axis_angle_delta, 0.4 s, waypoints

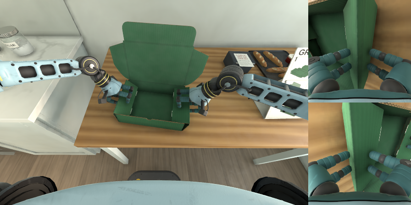R 416 -125 51, 9 49 -87, 14 85 50, 36, tips 19 -26 113, 19 26 112, -19 26 112, -19 -25 112. L 453 132 37, -7 -47 -88, 13 87 -47, 35, tips 19 26 111, 19 -25 112, -19 -26 112, -19 24 112. Base. Head 0 56. Camera 122 0 515, 56 0 -83, 0 -100 0

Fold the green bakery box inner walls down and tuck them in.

right position: -0.1 0.1 0.3; rotation: 0.98 0.03 0.20 2.5; gripper: 3.5; thumb: 0.0 0.1 0.0; index: 0.0 0.0 -0.1; middle: 0.0 0.0 -0.1; ring: 0.0 0.0 -0.1
left position: 0.1 0.2 -0.4; rotation: -0.49 0.86 0.13 0.3; gripper: 1.5; thumb: 0.0 -0.4 -0.2; index: 0.0 0.5 -0.4; middle: 0.0 0.5 -0.4; ring: 0.0 -0.5 -0.4
base: 0.0 0.0 0.0
head: 0.7 0.0
